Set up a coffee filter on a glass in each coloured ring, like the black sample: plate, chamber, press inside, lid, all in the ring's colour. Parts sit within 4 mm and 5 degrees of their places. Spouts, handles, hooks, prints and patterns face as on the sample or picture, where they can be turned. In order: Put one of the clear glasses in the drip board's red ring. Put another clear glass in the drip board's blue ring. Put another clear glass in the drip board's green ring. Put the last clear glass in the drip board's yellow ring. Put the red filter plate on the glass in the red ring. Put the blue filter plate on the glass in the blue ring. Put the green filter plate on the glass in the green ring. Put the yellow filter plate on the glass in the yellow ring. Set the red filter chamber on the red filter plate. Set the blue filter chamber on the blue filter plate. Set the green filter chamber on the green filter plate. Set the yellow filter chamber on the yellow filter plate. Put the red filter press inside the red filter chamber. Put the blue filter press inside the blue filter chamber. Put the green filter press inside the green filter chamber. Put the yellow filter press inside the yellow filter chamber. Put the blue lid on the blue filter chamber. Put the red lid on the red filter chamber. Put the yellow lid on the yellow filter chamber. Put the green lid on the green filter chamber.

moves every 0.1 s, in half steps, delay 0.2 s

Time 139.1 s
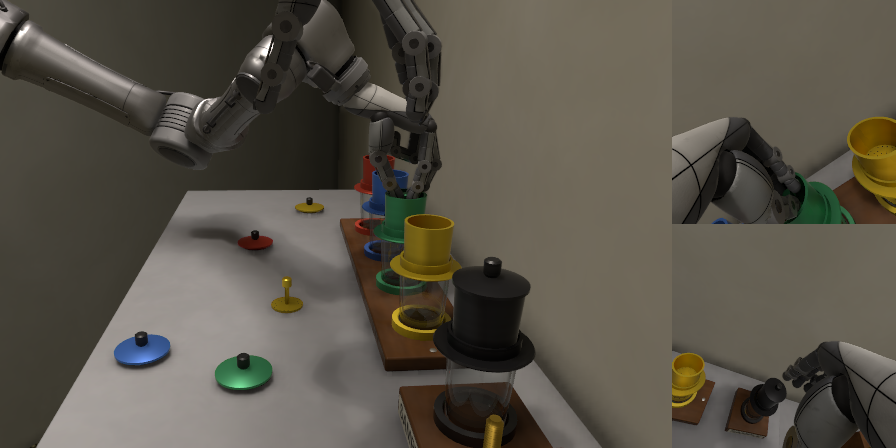C518 R500512364500600500598500479104t509490633i525612635m507613635r489613631e432474293 L522547426512599502402512487003t517462634i526444635m507440635r489454560e435538481

R452488460e472504457 Li500499500
R448502456500500502500e470510455 L498496500t500501500i500498500m500498500
R463514468e481514471 L498492498i500498500m500498500
R481516485 L498484500t499505500i500494500m500494500
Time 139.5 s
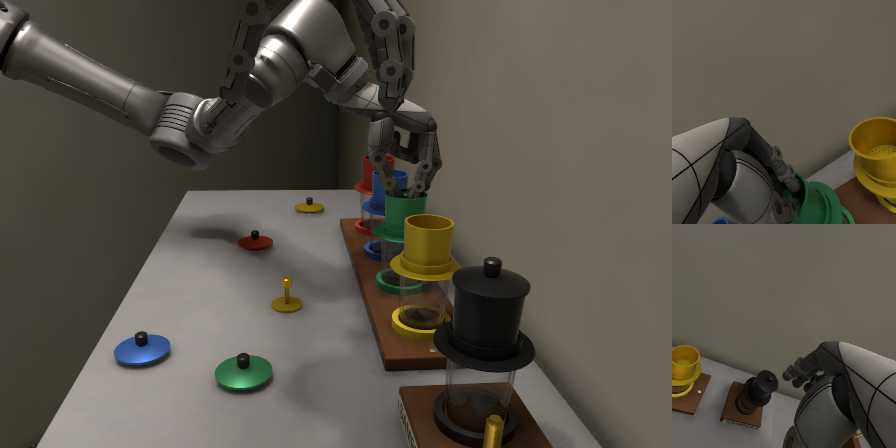C518 R491509356501600500598499479104t509490633i525612635m507613635r489613631e426473285 L522547427512599502402512486006t516463634i526443636m507439635r489454560e436538481

R492510496 L496474502t499508500i500487500m500490500r500502505
L480468499500502500500i500487500r500501506
L454468490500506500500t499504500i500492500m500496500r500501506e498498510
L425478483500508500500t500500501r500501506e489514513
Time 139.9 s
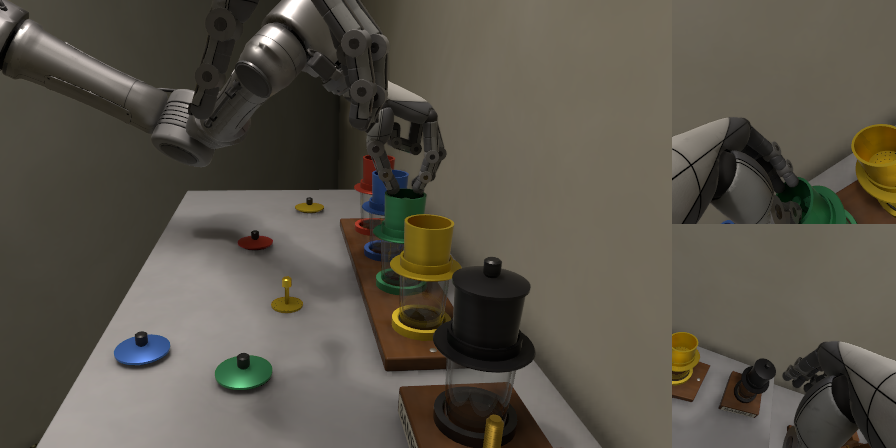C518 R489512354500600500598500479104t509490633i525612635m507613635r489613631e424474282 L521542426512599502402512486024t515471634i526432635m507430635r489455564e436536480

L407496478500508500500t500498500r500501505e480530511
L399518476500508500500e472542509
L401538476500510502500e464548510
L409554478500510502500
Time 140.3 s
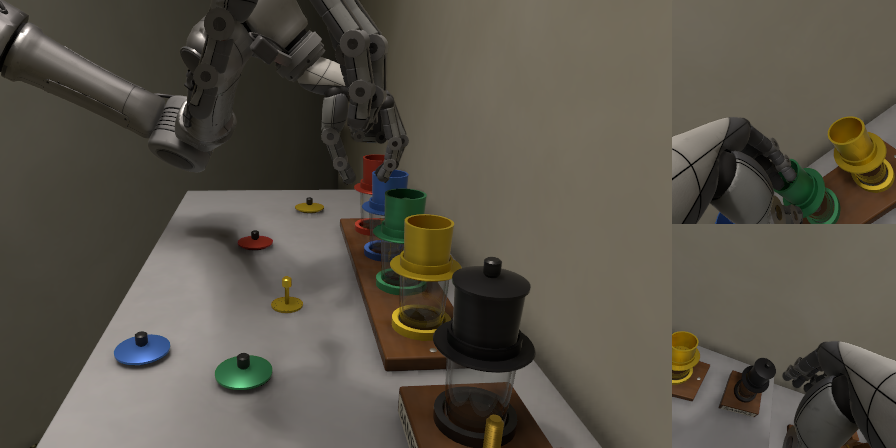C518 R489512354500600500598500479104t509490633i525612635m507613635r489613631e424475283 L503541422513599501401513492024t515470634i526429635m507429635r489456571e432542484

R498498502 L419572480500510502500
L437584485500510502500
L458590492500510502500
L474580495500508502500
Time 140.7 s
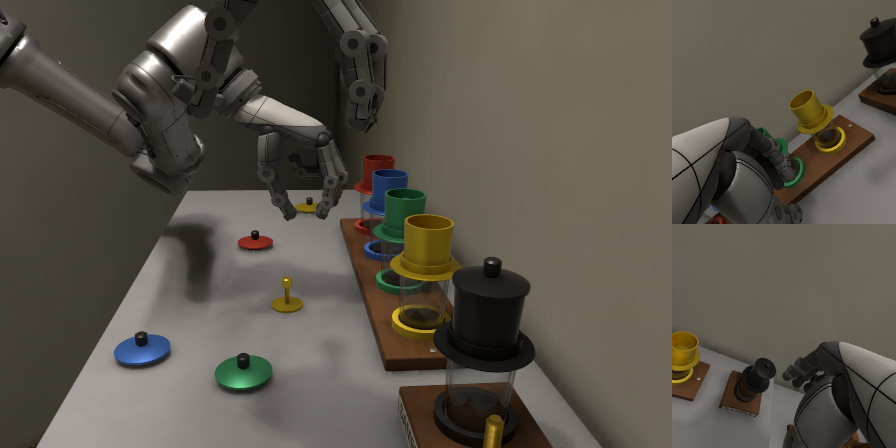C518 R489512354500600500598500479104t509490633i525612635m507613635r489613631e424474283 L486556417513599500401513500024t515469634i526429635m507429635r489456571e422554486

L486558499500506502500e473520517
L494534500
hold
L498500500498500500500
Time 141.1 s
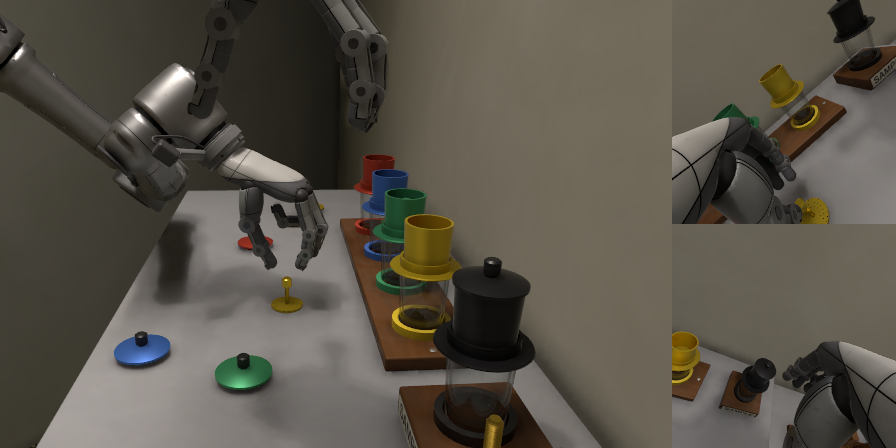C518 R489512354500600500598500479104t509490633i525612635m507613635r489613631e424474283 L483568417512599500401512504024t515469634i526429635m507429635r489456571e416559489

hold
hold
L498508500t500497500i500504500m500504500
L498516500t501496500i500505500m500505500
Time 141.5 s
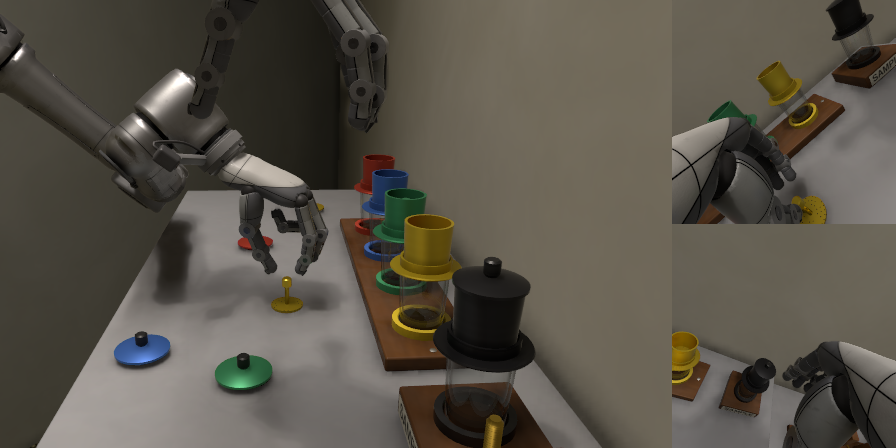C518 R489512354500600500598500479104t509490633i525612635m507613635r489613631e424474283 L483569417512599499401512504024t515469634i526429635m507429635r489456571e415560490

L498520502t501496500i500505500m500505500
L498518502t501496500i500506500m500505500
L498512500t501496500i500505500m500505500
L498506500i500506500m500505500
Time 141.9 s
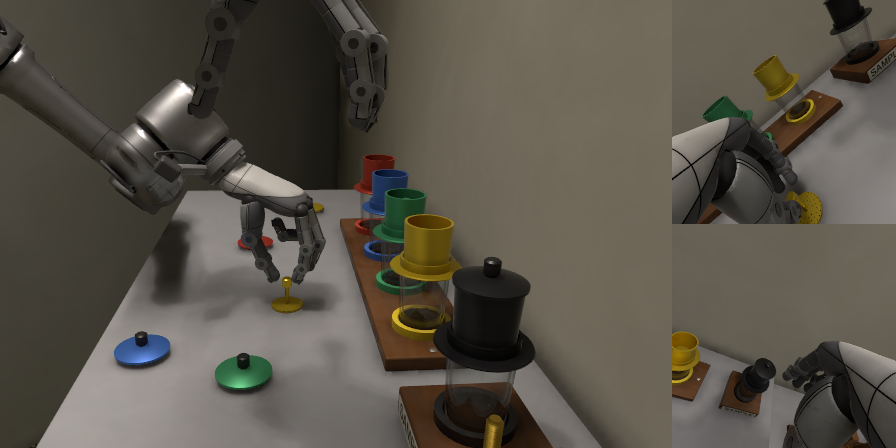C518 R489512354500600500598500479104t509490633i525612635m507613635r489613631e424474283 L483573417512599499401512504015t516466634i526434636m507434635r489456571e413561490

Lt501496500i500506500m500505500
Lt500501500i500506500m500501500
Lt500499499i499501499m500502499
Lt500494498i499502498m500504497r500500499
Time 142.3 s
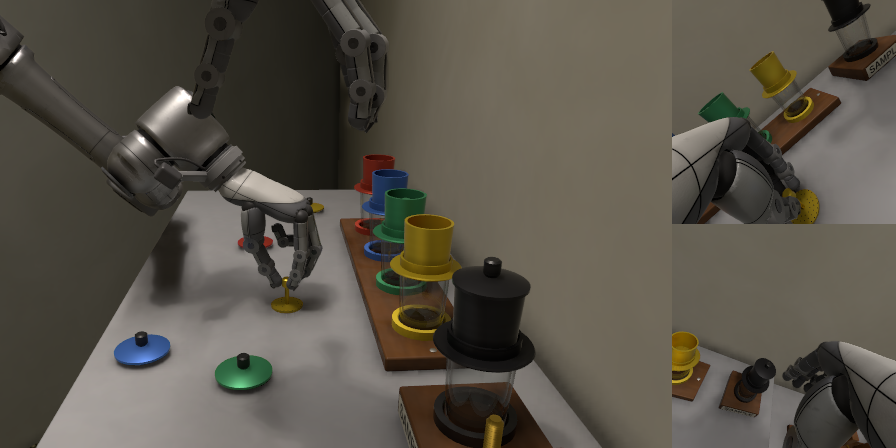C518 R489512354500600500598500479104t509490633i525612635m507613635r489613631e424474283 L483574417512599499401512504006t516463634i526442636m507439636r489456571e413562490

Lt501491498r500500497
Lt501492498
Lt500493498r500500497
L498492500t500494498r500500497
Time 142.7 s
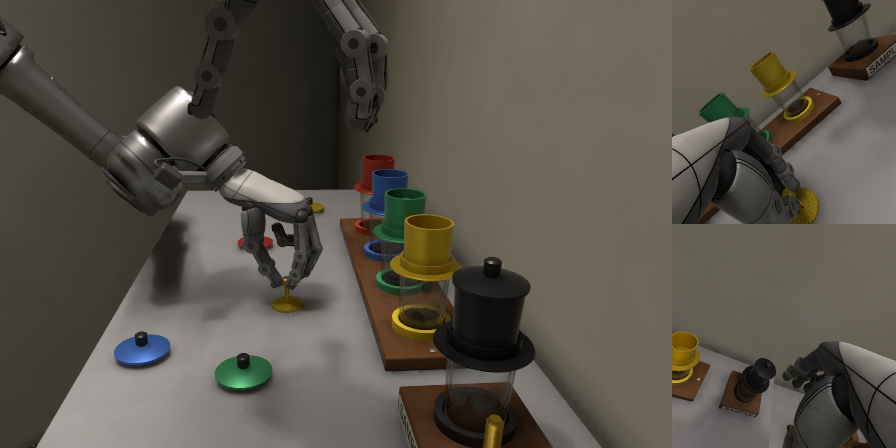C518 R489512354500600500598500479104t509490633i525612635m507613635r489613631e424474283 L483574417512599499401512504004t517461634i526442635m507439635r489456568e413562490

L500484500t500494498m499505498r500500497
L504468500
L510452496t500494498r500499497
L524432489t500494498e545464480
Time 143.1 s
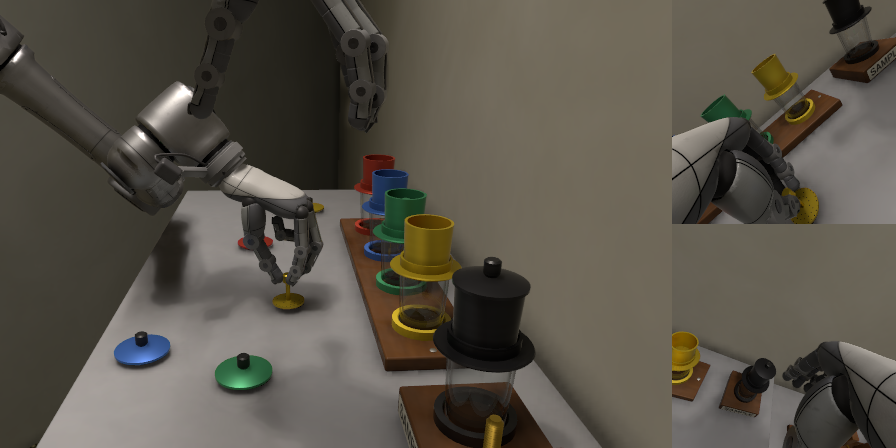C518 R489512354500600500598500479104t509490633i525612635m507613635r489613631e424474283 L483571417512599499401512504004t517461634i526442635m506439635r489456565e414561489

L537418482t500494499r500499497e559452471
L549414478t500494499r500499498e564444463
L557416475t500494499m500504499r500499498
L561418471t500494498r500499499
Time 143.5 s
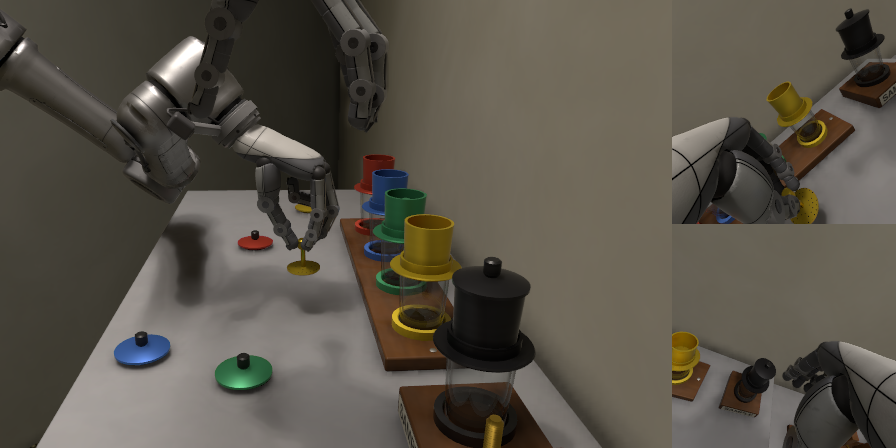C518 R489512354500600500598500479104t509490633i525612635m507613635r489613631e424474283 L491555413512599499401512504004t517461634i526442635m506439635r489455562e425552484

L565420471t500493497
L569424471t500492497i499503499m500505497
L571432469t499491497m500506497
L575442467t499491497
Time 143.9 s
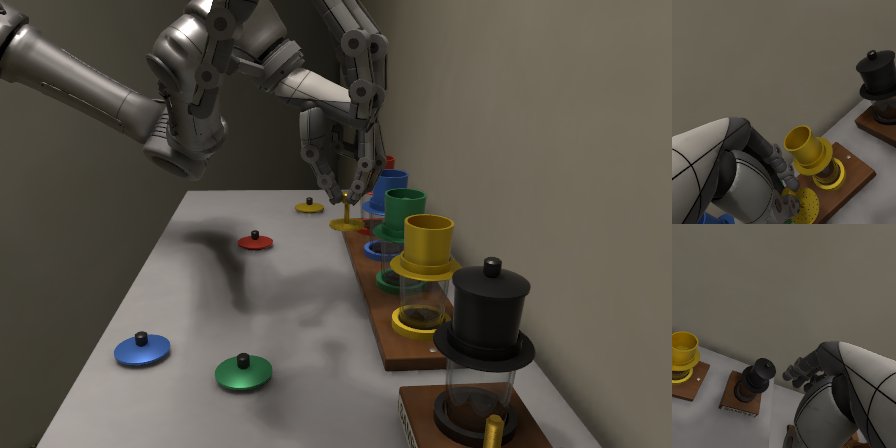C518 R489512354500600500598500479104t509490633i525612635m507613635r489613631e424474283 L506539407511599500401511504004t517461633i526442635m506439636r489454561e437538474

L575456467t499491497
L561484475t499491497r500499499e521458467
L545510482t499491497
L526526491t499491497
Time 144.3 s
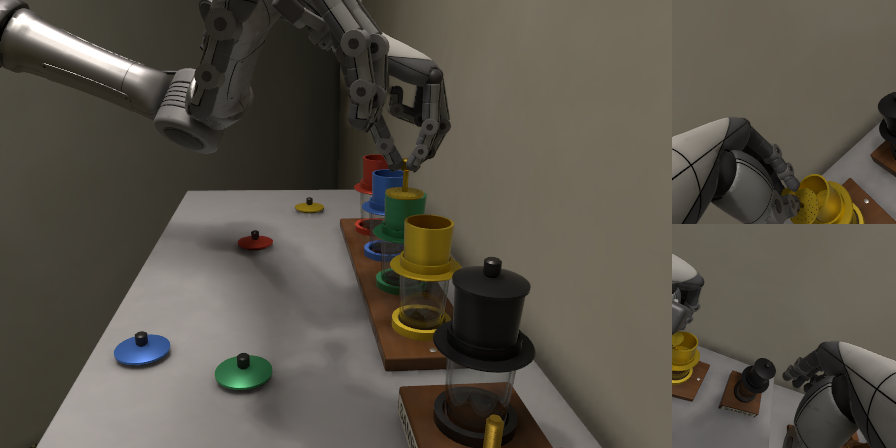C518 R489512354500600500598500479104t509490633i525612635m507613635r489613631e424474283 L521530400511599500401511504003t517460633i526442635m506439635r489454561e444526464

L510530498t499491497
L500522502t499493498
Lt498495499i500501500m500505498
Lt498495498r500501501
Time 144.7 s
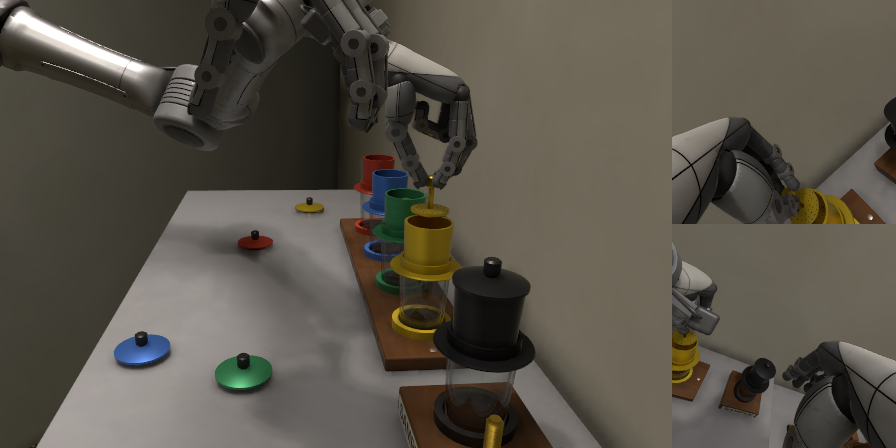C518 R489512354500600500598500479104t509490633i525612635m507613635r489613631e424474283 L525535398512599500401512504003t517461633i526442635m506439635r489453560e444527463

Lt498494498
L498500502t498494498
L500512502t498494498
L500526502t498494498
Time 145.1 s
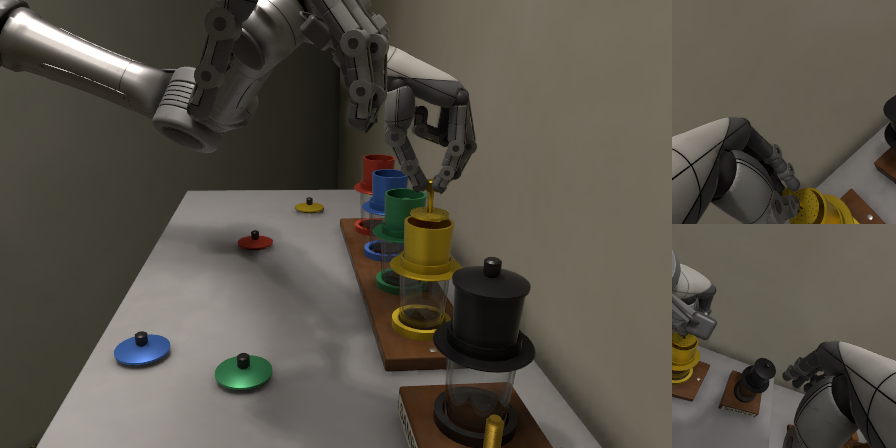C518 R489512354500600500598500479104t509490633i525612635m507613635r489613631e424474283 L525536398512599500401512504004t517461634i526442635m507439635r489454561e444527463

L498538502t498494498
R498498502 L498542502t498494498
L498536502t498494498
L498528500t498494498
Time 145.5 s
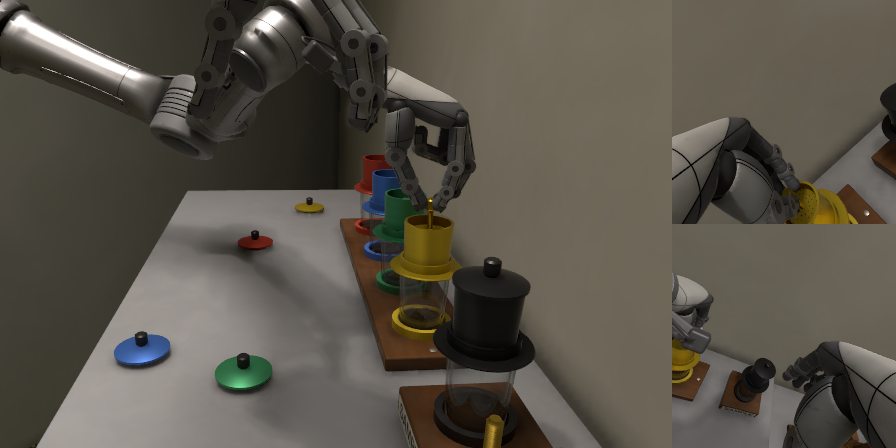C518 R489512354500600500598500479104t509490633i525612635m507613635r489613631e424474283 L525543398512599500401512504004t517461634i526442635m507439635r489454561e442531463

L496514502t498494498
L496504502t498494498
Lt498494498
L498498502t498494498
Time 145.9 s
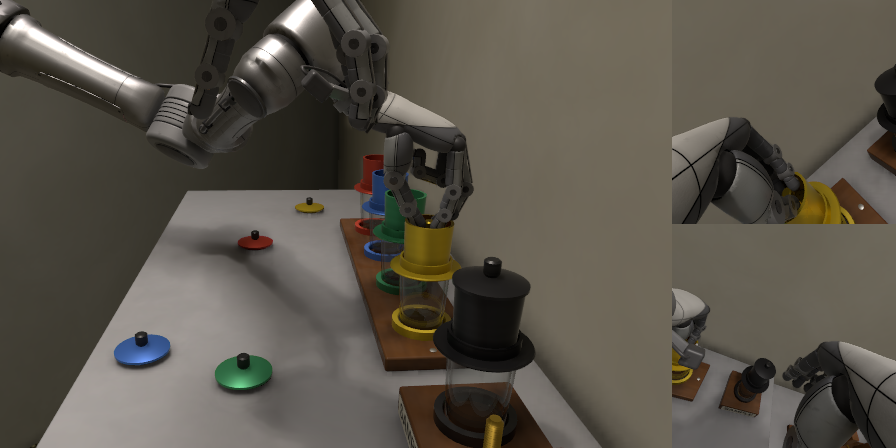C518 R489512354500600500598500479104t509490633i525612635m507613635r489613631e424474283 L525547398512599499401512504004t517461633i526442635m507439635r489454561e441533463

Lt498494498
Lt498494498
Lt499497499m500502499
L498498502500498500500t500499500i500499500m500500501
Lt500501500m500499500
hold
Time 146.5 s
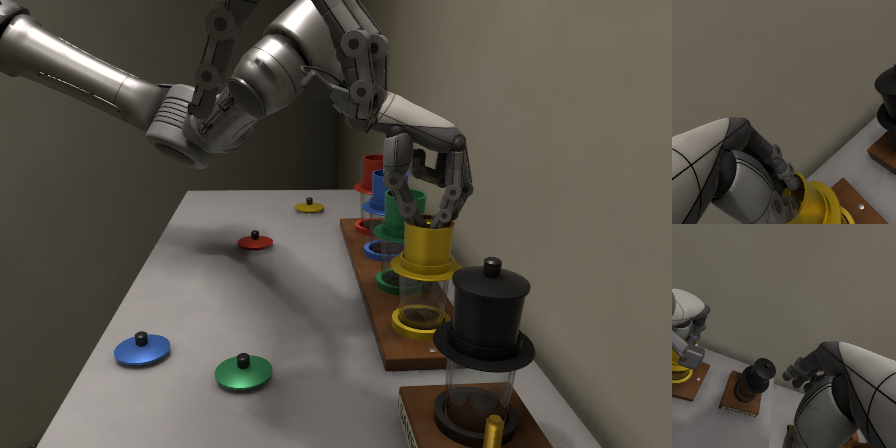C518 R489512354500600500598500479104t509490633i525612635m507613635r489613631e424474283 L525547398512599500401512503005t517462634i526442635m507439636r489454561e441533463

L498496502t500501500i500499500m500499499
L498492502t500502500i500498500m500498500
L498484502t499506500i500495500m500494500
L496472502500502500500t499509500i500489500m500490500r500502505
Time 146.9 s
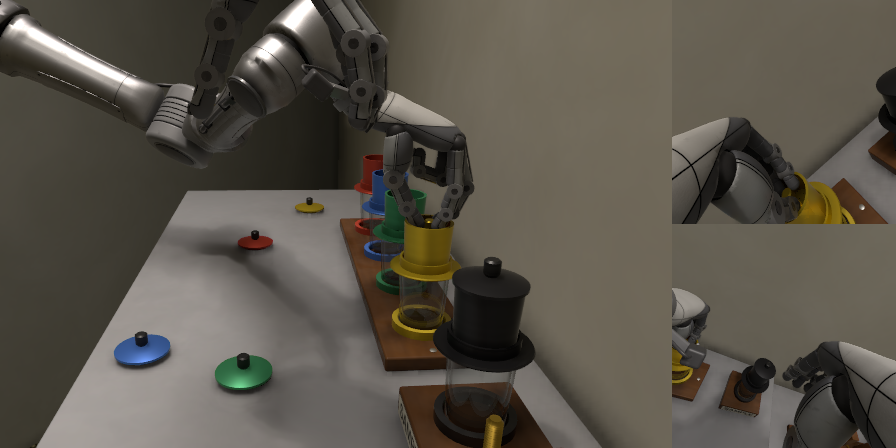C518 R489512354500600500598500479104t509490633i525612635m507613635r489613631e424474283 L525547398512599500401512503007t516463634i526441635m507438635r489454561e441533463

L482468499500506500500t499507500m500492500r500503507
L458470496500510500500t499503500m500496500r500502507e501496516
L432480493500516500500t500499500r500501505
L409494488500522502500r500500504
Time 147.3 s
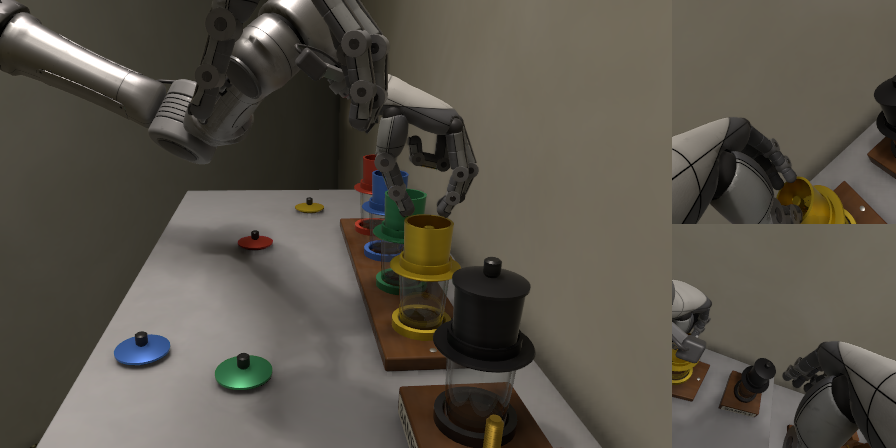C518 R489512354500600500598500479104t509490633i525612635m507613635r489613631e424474283 L521541397512599499401512507025t515471634i526430635m507428635r489457567e441532465

L397510487500524502500
L393520487500524502500
L393526487500524504500e471542525
L395532485500524504500e471540525
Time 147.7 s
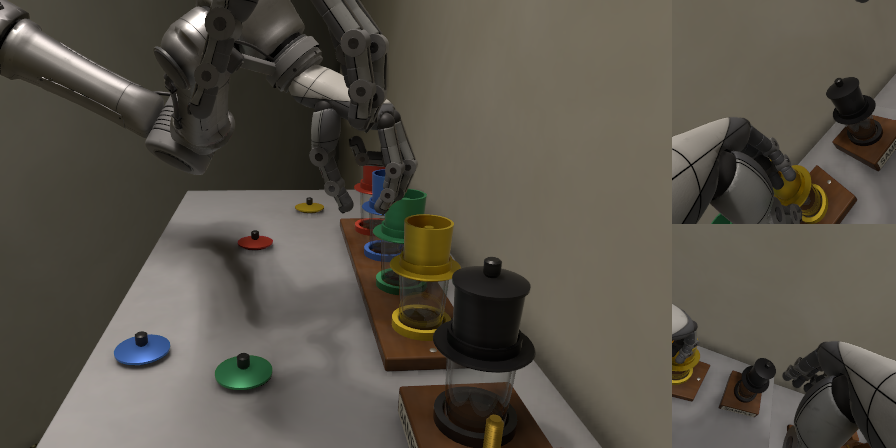C518 R489512354500600500598500479104t509490633i525612635m507613635r489613631e424474283 L501542395512599498404513523024t515470634i526429635m507429635r489457571e436540471

L397534487500524504500
L397538487502524504500
L397540487502524504500
L399544484500524502500
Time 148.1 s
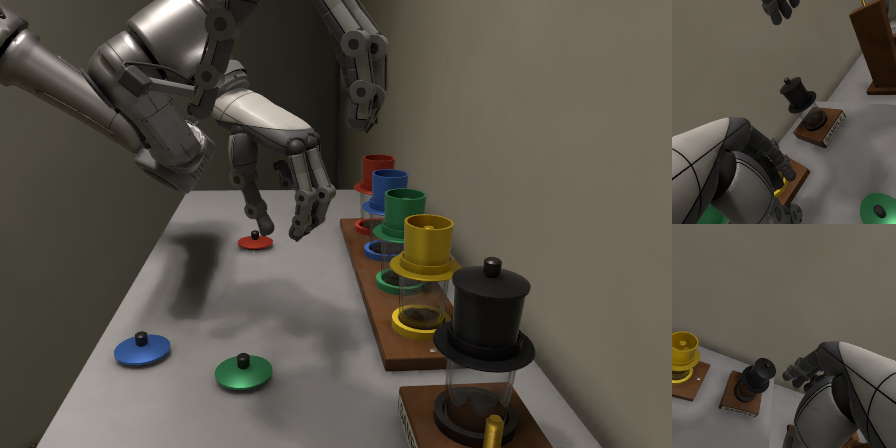C518 R489512354500600500598500479104t509490633i525612635m507613635r489613631e424474283 L479549391510599496409511540024t515469634i526429635m507429635r489457571e430549476

L401548486500526502500
L403552486500526504500
L409558488500524504500e459536522
L419562490500522502500e457532526
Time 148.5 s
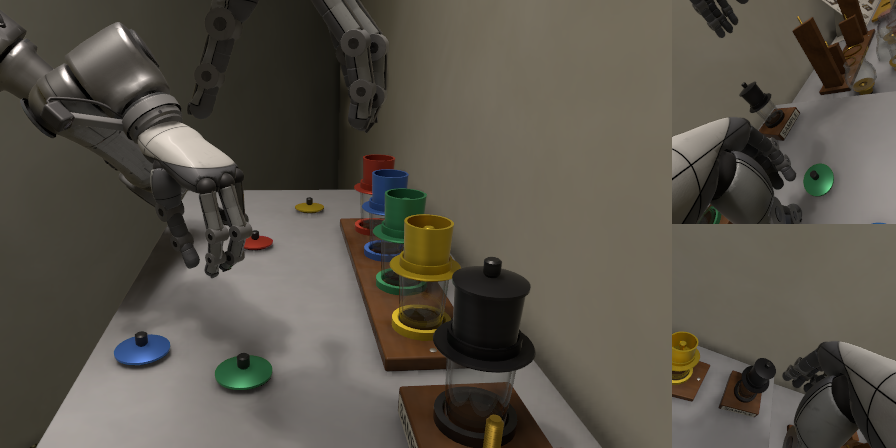C518 R489512354500600500598500479104t509490633i525612635m507613635r489613631e424474283 L461558389509599495416511554024t515469634i526429635m507429635r489457571e423556478

L440556493500518502500
L464544496500514502500
L484528497500508502500
L494512500
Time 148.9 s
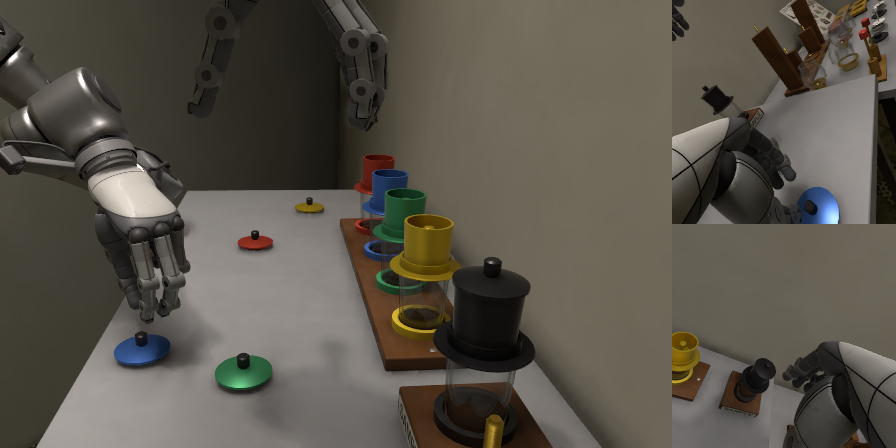C518 R489511354500600500598500479104t509490633i525612635m507613635r489613631e424474283 L446570386508600494425509565024t515469634i526429635m507429635r489457571e414563483

hold
hold
hold
L498508500t500498500i500503500m500503500
L500516500t500497500i500504500m500505500
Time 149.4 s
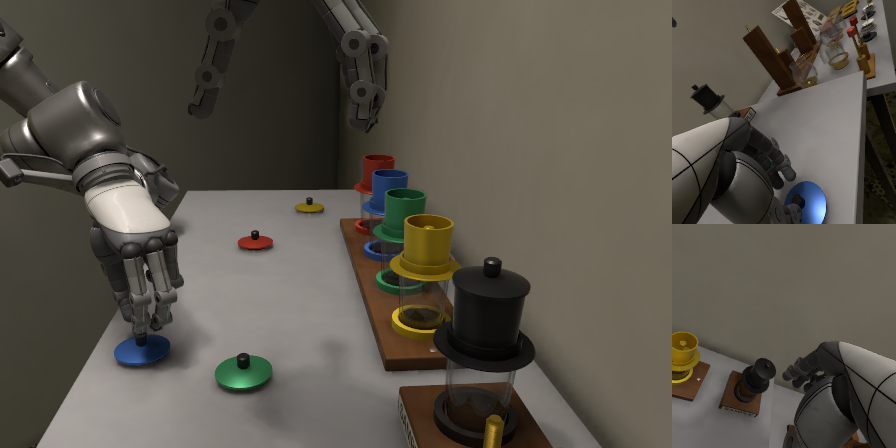C518 R489512354500600500598500479104t509490633i525612635m507613635r489613631e424474283 L445573386507600494426509567024t515469634i526429635m507429635r489457571e412564484

L500520500i500504500
L498518500498502500500t500497501i500504500m500505500
L498512502i500504500m500505500
L498506502500500500500t500497500i500504500m500505500
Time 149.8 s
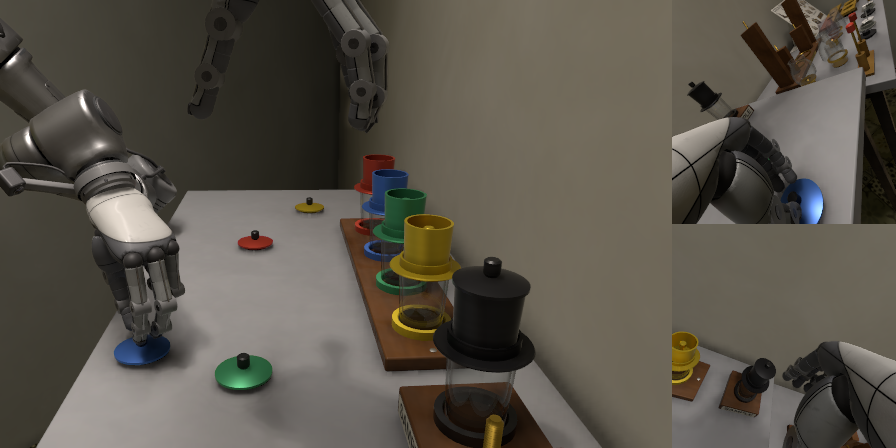C518 R489512354500600500598500479104t509490633i525612635m507613635r489613631e424474283 L445577386507600494426509567017t516467634i526433635m507433635r489457571e410566485

Lt501495500i500505500m500505500
Lt501495500i500505500m500505500
Lt501495500i500505500m500501500
Lt500498499i499505500m500500499
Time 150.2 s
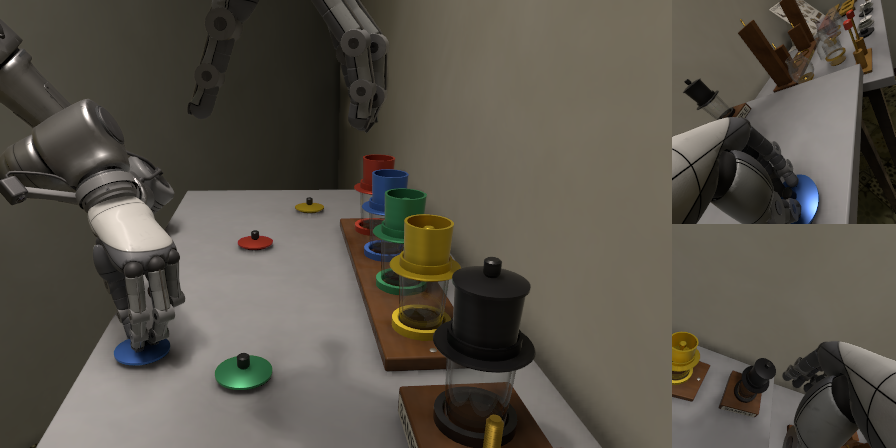C518 R489512354500600500598500479104t509490633i525612635m507613635r489613631e424474283 L445578386506600494427509567010t516464634i526438635m507438635r489457571e409566486

Lt501495498i499501499m500503498
L498494502t501491497i499502498m500506497r500500498
L500486504t501490497i499502498m500506498r500500497
L511472512t501491498i499503499r500500497
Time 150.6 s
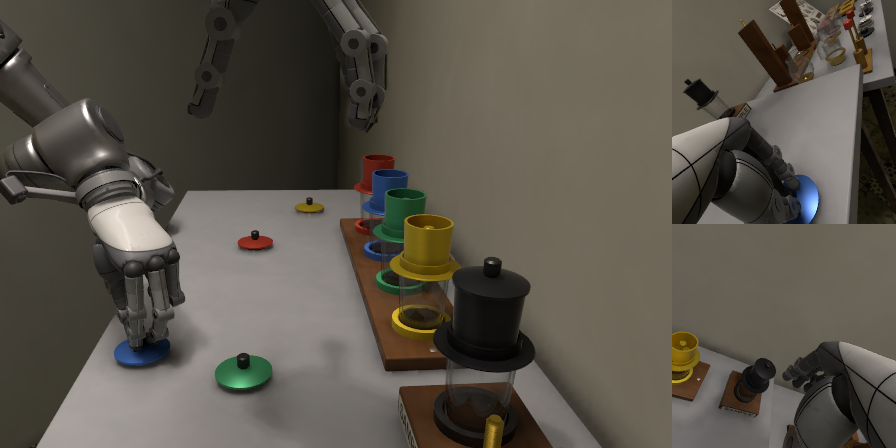C518 R489512354500600500598500479104t509490633i525612635m507613635r489613631e424474283 L445578386506600494427509567006t516462634i526441636m507439635r489457571e409566486

L523460523t501492498r500500497
L540450540t500492498i499504499r500500497
L555446556t500491498r500500497
L565444563t500491498r500499497
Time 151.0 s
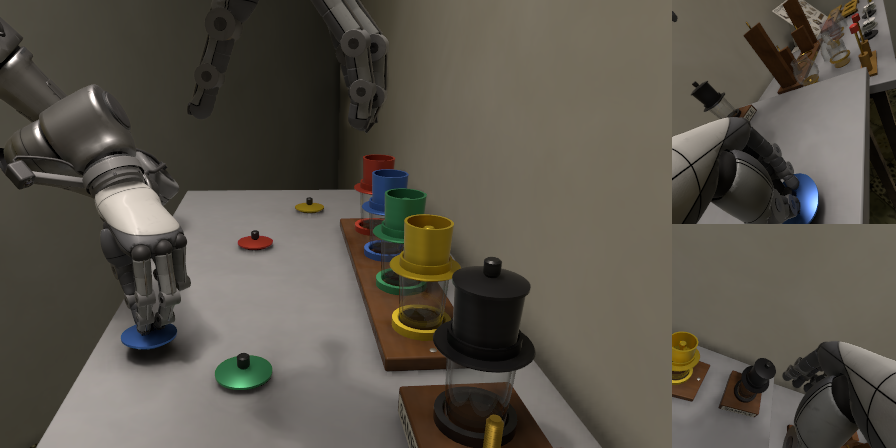C518 R489512354500600500598500479104t509490633i525612635m507613635r489613631e424474283 L448573389506600494427509567005t517461634i526440635m507439636r489457568e412563487

L567444565t501490497m499506498r500499497
L569446567t501489496i499505498m499507497r500499497
L569450569t501488496r500499497
L569452567t501489496
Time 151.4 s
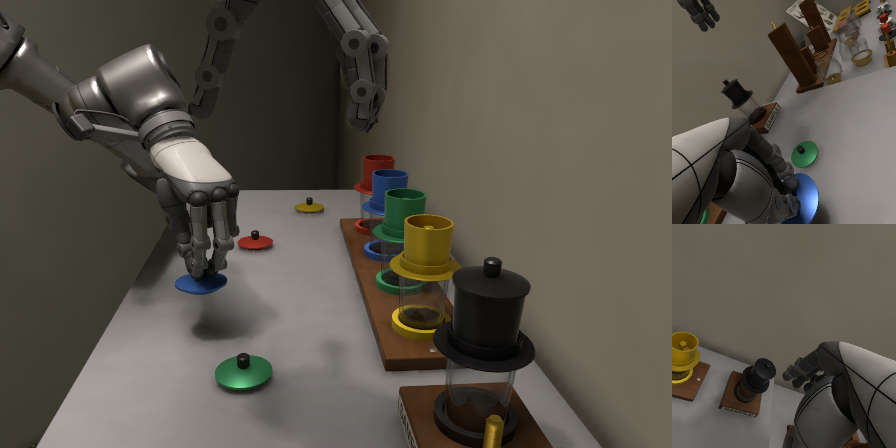C518 R489512354500600500598500479104t509490633i525612635m507613635r489613631e424474283 L463560403506600494427509567005t517461635i526441635m507440636r489456563e418550500

L569452569t500489496r500499498
L571454569t500489496r500498499
L571456569t500489496
L571456569t500489496
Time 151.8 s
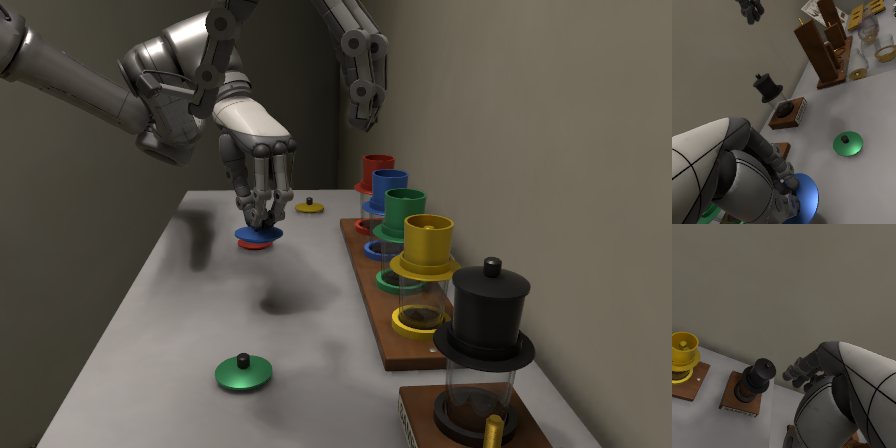C518 R489512354500600500598500479104t509490633i525612635m507613635r489613631e424474283 L479550418506600494427508567004t517461634i526441635m507440635r489454560e421539509

L571458569t500489496
L571460571t500489497
L571464571t500489497
L573468571t500489497
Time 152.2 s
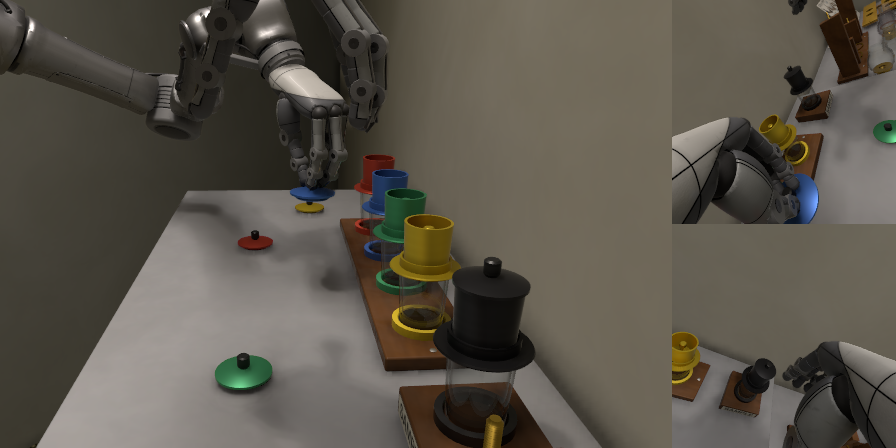C518 R489512354500600500598500479104t509490633i525612635m507613635r489613631e424474283 L495542433506600494427508567004t517461634i526441635m507440635r489453560e423529515

L573470571t500489497
L569480567t500489496
L561492559t500489496
L542506540t500489496
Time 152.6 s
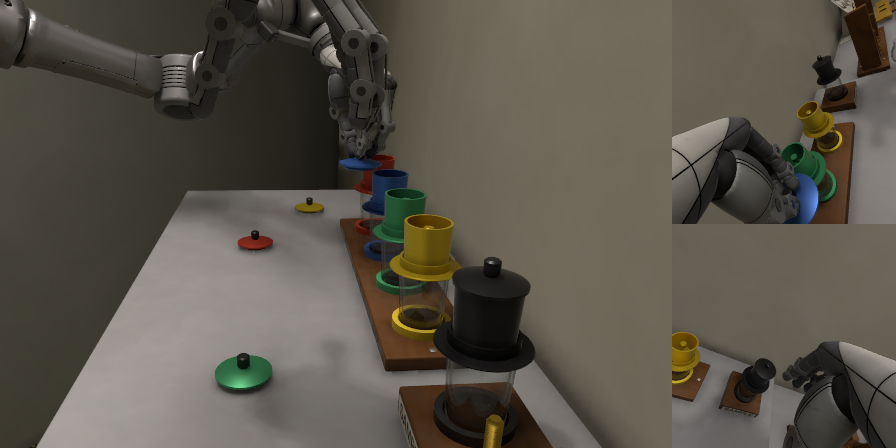C518 R489512354500600500598500479104t509490633i525612635m507613635r489613631e424474283 L509536446506600494427508568004t517461634i526441635m507440635r489453560e425523516

L521514521t499489497
L506512508t499489497
Lt499489497
Lt499489497
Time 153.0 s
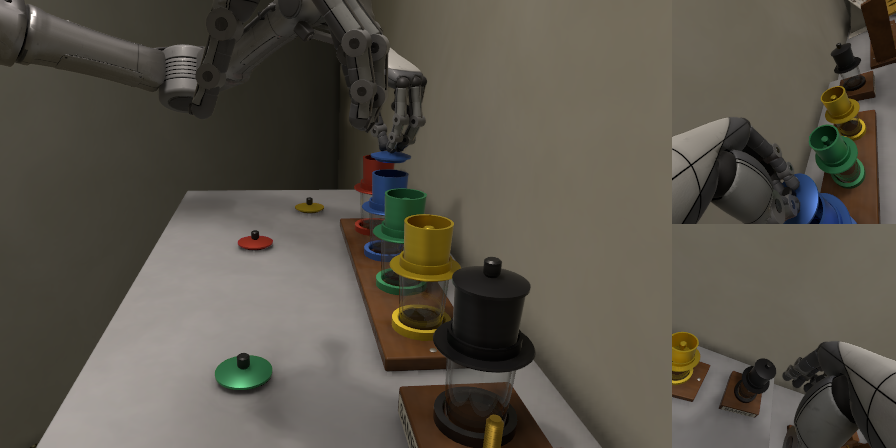C518 R489512355500600500598500479104t509490633i525612635m507613635r489613631e424474283 L519537455506600494427508567004t517461634i526441635m507440635r489453560e426520516

Lt499489496
Lt499489496
Lt499489496
L496498498t499489497
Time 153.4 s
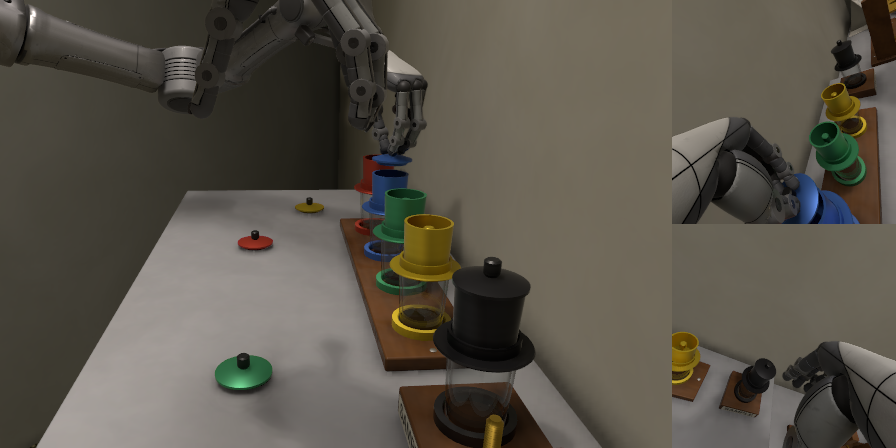C518 R489512354500600500598500479104t509490633i525612635m507613635r489613631e424474283 L519537456506600494427509567004t517461634i526441635m507440635r489453560e426520516

Lt499489497
Lt499489497
L498498498t499489496
Lt499489496
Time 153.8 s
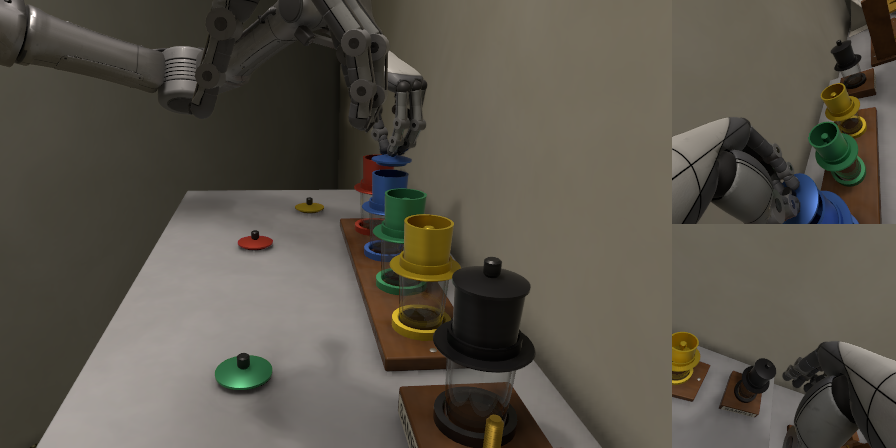C518 R489512354500600500598500479104t509490633i525612635m507613635r489613631e424474283 L519537455506600494427509567004t517461634i526441635m507440635r489453560e426521516

Lt499489496
L498502500t498489497
L496510502t498489497
L496518502t498489497
L498518500t498489497
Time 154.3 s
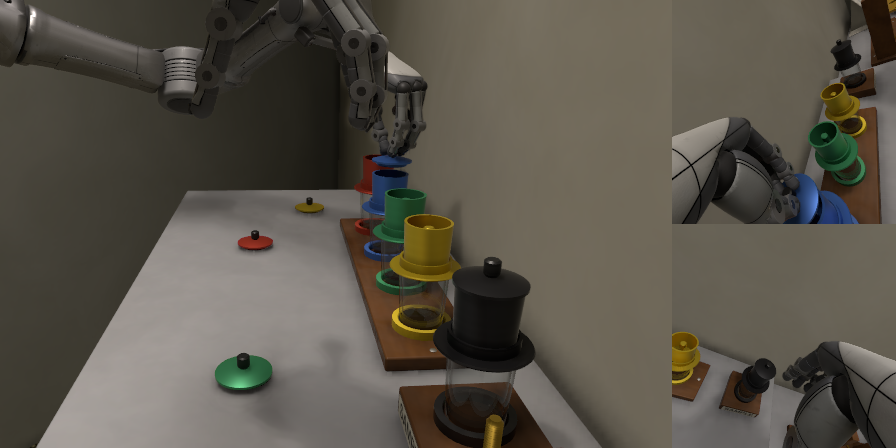C518 R489512354500600500598500479104t509490633i525612635m507613635r489613631e424474283 L519539455506600494427508567004t517461634i526441635m507440635r489453560e426521516

L498516498t498489496
L496510498t498489496
L496506498t498489496
L498500500t498489497
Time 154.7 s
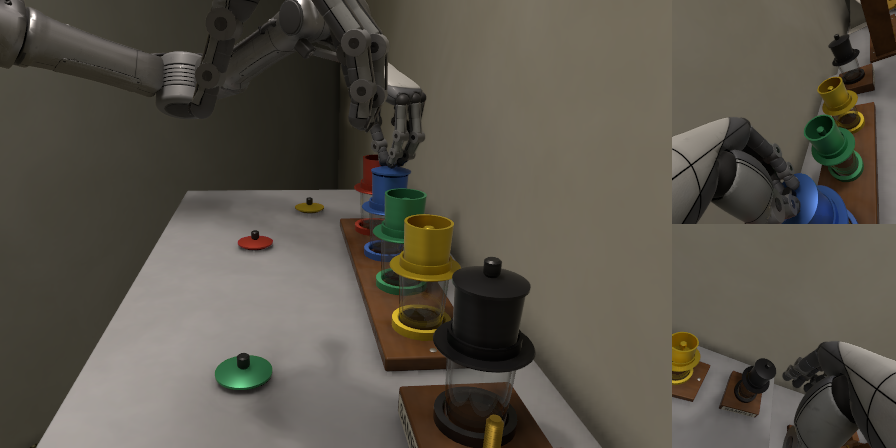C518 R489512354500600500598500479104t509490633i525612635m507613635r489613631e424474283 L519542455506600494427509567004t517461634i526441635m507440635r489453560e425523516

L498500500t498489497
Lt498489497
Lt498489496
Lt499495498i499502499m500503498
L498500500500498500500t500501500i500501500m500501500
Li500499500m500499500
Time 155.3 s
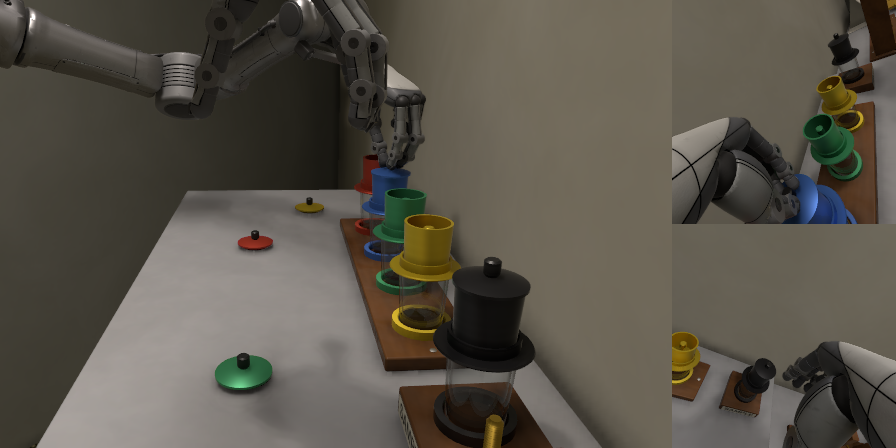C518 R489512354500600500598500479104t509490633i525612635m507613635r489613631e424474283 L519542455506600494427508567004t517461634i526441635m507440635r489453560e425523516

Lt500501500
L498492500t500501500i500499500m500499500
L498480500i500499500m500499500
L488466503t499505500i500494500m500494500
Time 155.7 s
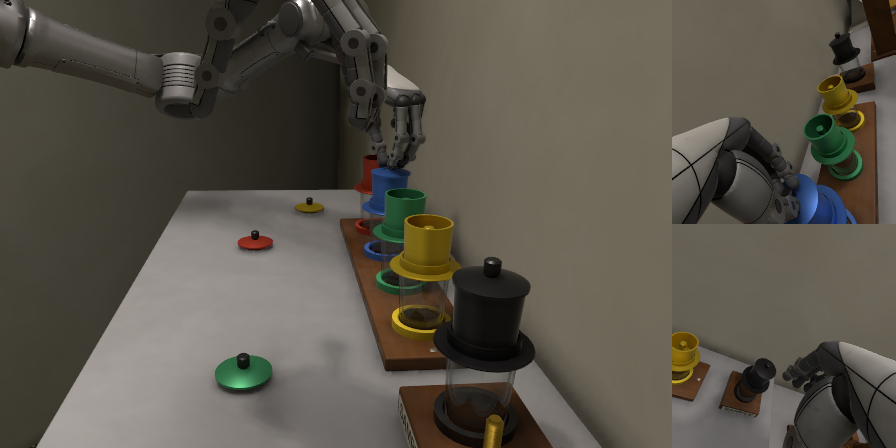C518 R489512354500600500598500479104t509490633i525612635m507613635r489613631e424474283 L519542456506600494426508567008t516463634i526439635m507438636r489453560e425523516

L472462505t499508500i500489500m500489500r500502505
L450472512t499507500i500491500m500491500r500501505
L425492521t500503500m500496500r500501506
L409512528r500501506
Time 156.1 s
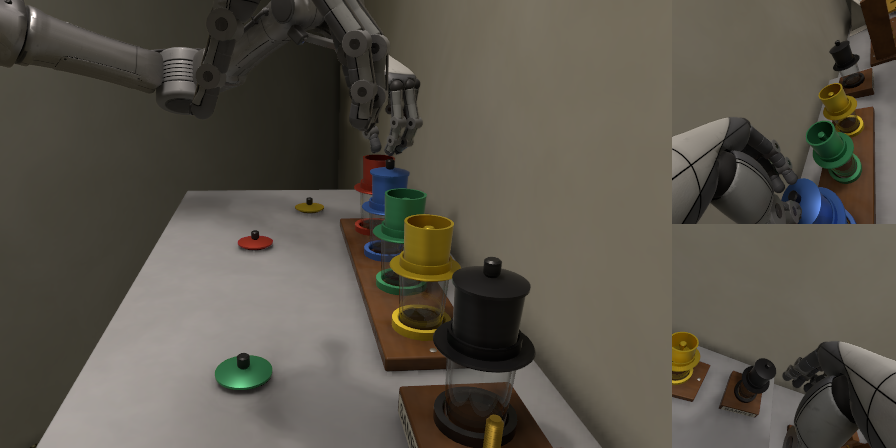C518 R489512354500600500598500479104t509490633i525612635m507613635r489613631e424474283 L514536457507600494426509567024t515470634i526430635m507429636r489454564e423521520

L405528530
L405538530r500502504
L407546528
L411552526
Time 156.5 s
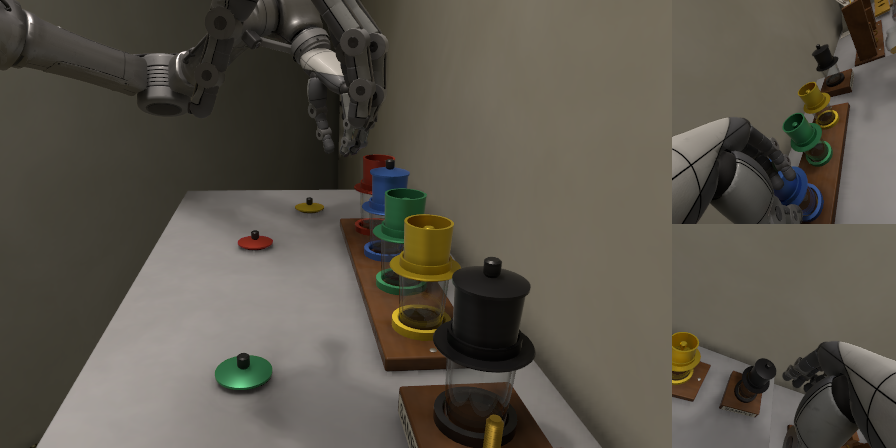C518 R489511355500600500598500479104t509490633i525612635m507613635r489613631e424474283 L494541463507600494426509566025t515470634i526429635m507429636r489456570e407525532

L415558524
L419564522
L423568521
L433574519
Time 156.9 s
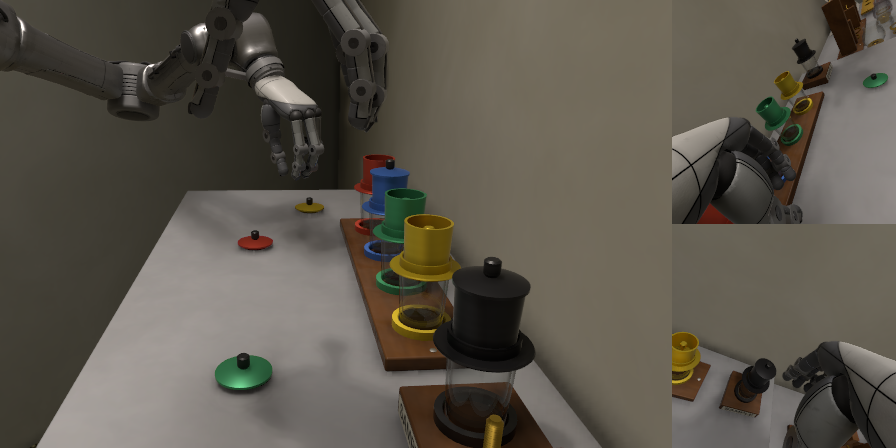C518 R489512355500600500598500479104t509490633i525612635m507613635r489613631e424474283 L478552468507600494426509567025t515470634i526429635m507429636r489457571e393529539

L447578514500502500500
L464568508
L482550503
L494530500500500502500
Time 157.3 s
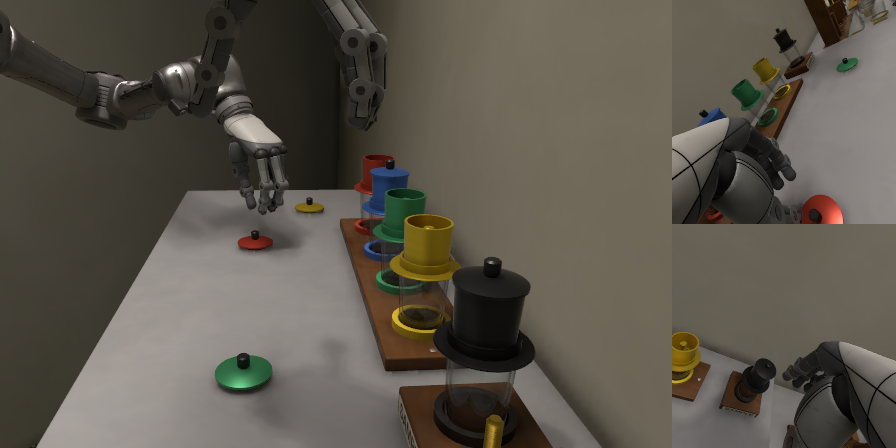C518 R489511355500600500598500479104t509490633i525612635m507613635r489613631e424474283 L465569472507600494427509567025t515470634i526429635m507429636r489457571e373536543

hold
hold
hold
hold
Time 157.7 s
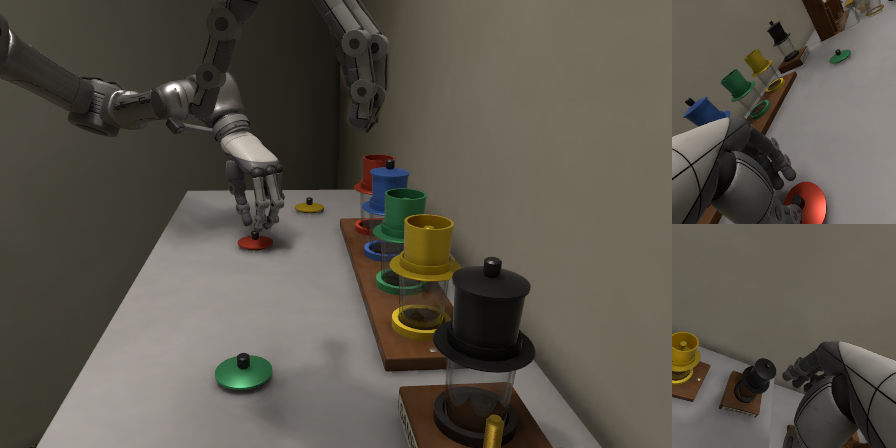C518 R489512355500600500598500479104t509490633i525612635m507613635r489613631e424474283 L464573472506600494426509567025t515470634i526429635m507429636r489457571e372537543

L496506500t500498500i500502500m500502500
L496516500t501495500i500505500m500506500
L498520498
L498516498t501496500i500505500m500506500
L498512498t501496500i500505500m500506500
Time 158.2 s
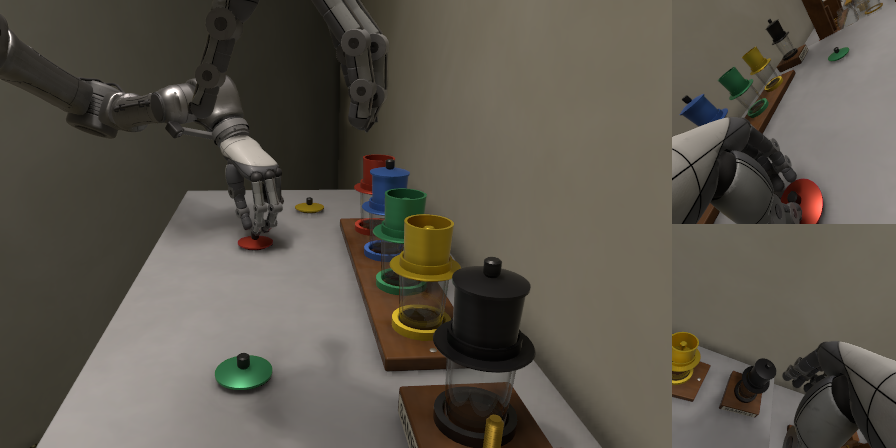C518 R489512355500600500598500479104t509490633i525612635m507613635r489613631e424474283 L464576472506600494426509567017t516466634i526433635m507434636r489457571e371539542

L498506500i500505500m500506500
L498502500t501496500i499505500m500506499
Lt501496500i499505500m500501499
L498500498t500501500i500505500
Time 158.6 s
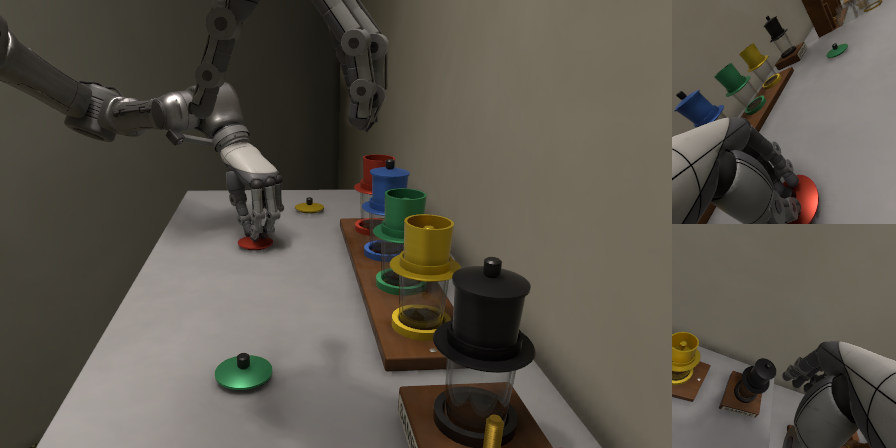C518 R489512355500600500598500479104t509490633i525612635m507613635r489613631e424474283 L464578472506600494426509567008t516463634i526439636m507439636r489457571e371540542

Lt500498500i500501500m500503499
Lt501494498i499502498m500506498r500500499
L498494498t501489497i499503498m500507498r500500497
L498486498t501488496i499505498m500507497
